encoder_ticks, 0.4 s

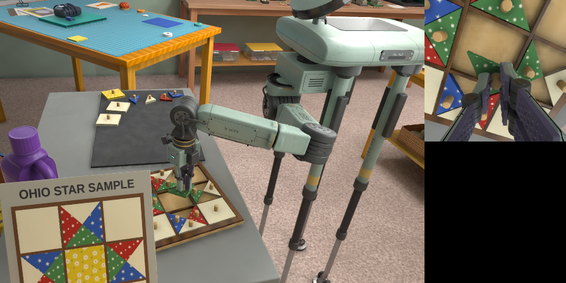R joints -84 100 78 106 77 98 33, 634 238 88, 0 -1 -100, -83 -55 1, 10. Torso joints 571. Base. Camera 798 1024 750, -25 -81 -53, -96 25 7
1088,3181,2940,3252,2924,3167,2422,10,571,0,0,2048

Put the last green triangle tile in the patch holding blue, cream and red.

1076,3175,2954,3176,2952,3167,2498,0,571,0,0,2048
